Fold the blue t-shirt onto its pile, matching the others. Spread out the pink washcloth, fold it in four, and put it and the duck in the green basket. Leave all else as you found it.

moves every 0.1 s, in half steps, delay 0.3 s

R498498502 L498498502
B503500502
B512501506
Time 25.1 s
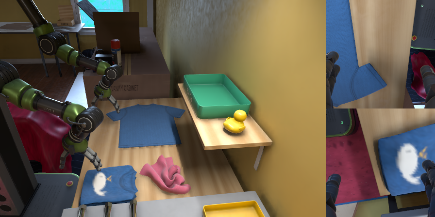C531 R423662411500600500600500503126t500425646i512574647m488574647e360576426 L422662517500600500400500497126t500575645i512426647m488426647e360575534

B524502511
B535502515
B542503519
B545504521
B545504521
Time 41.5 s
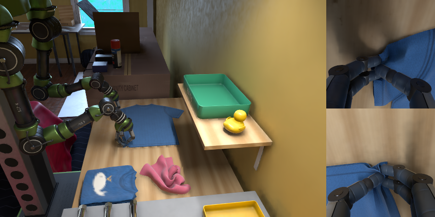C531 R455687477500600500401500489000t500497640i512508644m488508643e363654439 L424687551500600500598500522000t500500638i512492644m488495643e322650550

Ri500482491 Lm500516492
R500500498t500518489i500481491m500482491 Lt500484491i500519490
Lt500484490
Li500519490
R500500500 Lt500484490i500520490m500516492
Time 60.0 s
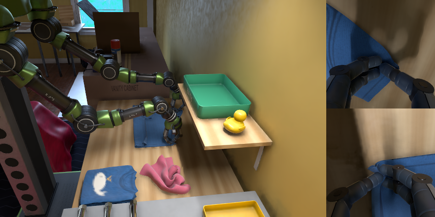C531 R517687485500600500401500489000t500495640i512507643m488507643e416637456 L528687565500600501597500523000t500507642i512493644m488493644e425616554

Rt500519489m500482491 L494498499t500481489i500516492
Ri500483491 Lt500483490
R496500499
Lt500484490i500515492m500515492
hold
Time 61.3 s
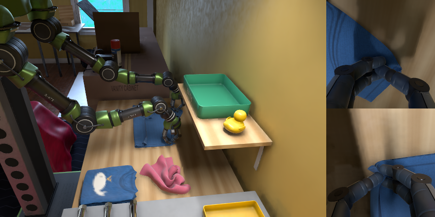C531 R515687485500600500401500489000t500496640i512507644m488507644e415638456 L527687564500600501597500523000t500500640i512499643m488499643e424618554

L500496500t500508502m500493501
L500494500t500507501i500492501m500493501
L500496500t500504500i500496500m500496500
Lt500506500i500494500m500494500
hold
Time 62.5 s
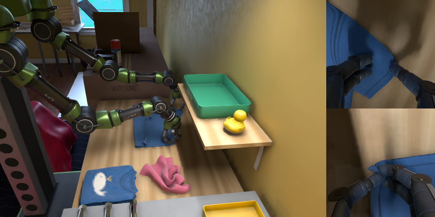C531 R515687485500600500401500489000t500496640i512507644m488507644e415638456 L527685565500600501597500523028t500523646i512478647m488478646e424618554

Lt500503500i500497500m500497500
hold
L498498500m500498500
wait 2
L498502500
L496506499500500502500
L496508499
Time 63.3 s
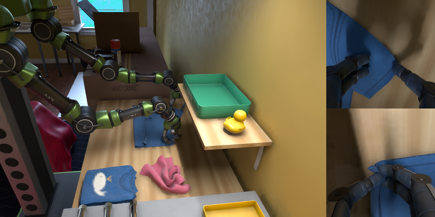C531 R515687485500600500401500489000t500496640i512507644m488507644e415638456 L528685564500600501597500523036t500527646i512474647m488474647e424617554

L498508500
L498508500
L496510499500500502500
hold
hold
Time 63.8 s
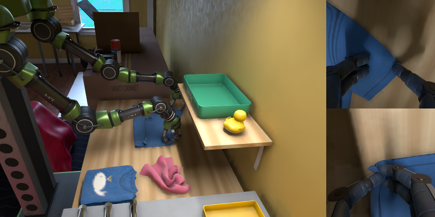C531 R515687485500600500401500489000t500496640i512507644m488507644e415638456 L528686564500600500597500523036t500526645i512474647m488474647e425616554

Li500500499
Lt500502501
hold
Lt500503501
Lt500501501i500502500m500502500
L492508499t500496499m500504499
L490508499t500490497i500508498m500509498
L488508498t500481493i500514496m500515495
L486508498t500476490i500519494m500519494
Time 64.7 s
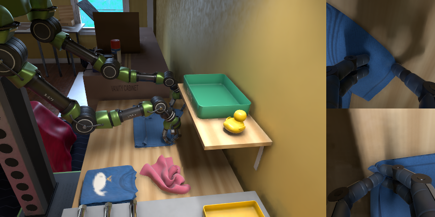C531 R515687485500600500401500489000t500496640i512507644m488507644e415638456 L528687564500600501597500523034t500525645i512475646m488475647e426615554

L488504496t500480492i500517495m500517495
L490500497500500502500t500490497i500510498m500510498
L492498497499500504500t500498501i500504500m500505500
L492498499t500501503i500501501m500502501
L490500499t500503503i500499501m500500501
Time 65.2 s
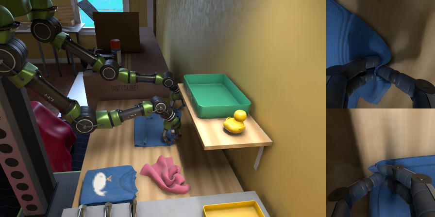C531 R515687485500600500401500489000t500496640i512507644m488507644e415638456 L527688564499600500597501523000t500504637i512491642m488491642e425617554

L490500499t500503503i500498501m500499501
L490502499500500502500t500503503i500498502m500499501
L490502499
L490502499t500498500i500502500m500502500
L490504499500500502500t500496498i500504499m500504499
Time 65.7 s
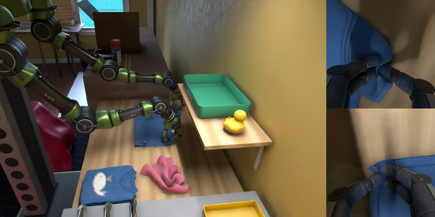C531 R515687485500600500401500489000t500496640i512507644m488507644e415638456 L525687564497600500597503523000t500507641i512491643m488491644e424617554

L490504499t500492497i500507498m500507498
L490502499t500491496i500508497m500508497
L490502499t500485492i500512495m500513495
L490502499t500482490i500514493m500516493
L490502499t500479487i500517492m500518491
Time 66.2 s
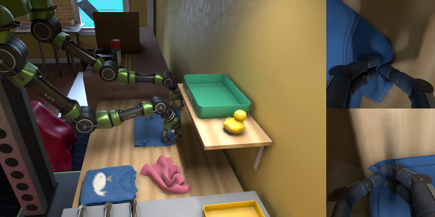C531 R515687485500600500401500489000t500496640i512507644m488507644e415638456 L524687563496600500597504523000t500506642i512493644m488492644e424618554

L490502499t500478487m500519491
hold
Lt500478486i500517491
L494502499
hold
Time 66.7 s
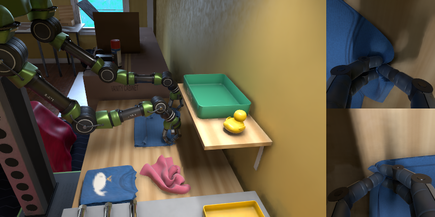C531 R515687485500600500401500489000t500496640i512507644m488507644e415638456 L523687563496600500597504523000t500505642i512494644m488493644e422620554

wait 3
R498498500 L494498499
R498496500500500498500 L492492499
R496492499501500496500 L488480498501500496500
R494488499501500494500 L484466498501500492500
R490484499501500492500 L478454497501500490500
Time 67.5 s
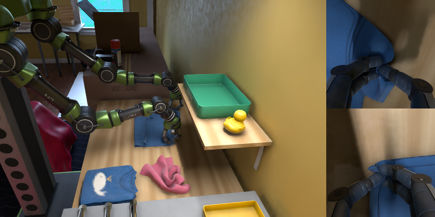C531 R515687485500600500401500489000t500496640i512507644m488507644e415638456 L523687563496600500597504523000t500505642i512494644m488493644e422621554

R488482498501500490500 L470448496501502490500
R488480498502500488500 L464448495501502490500
R488482498502500488500 L460450494501500490500
R486482498501500490500 L456452494502500488500
R484484498501500490500 L451456493502500488500
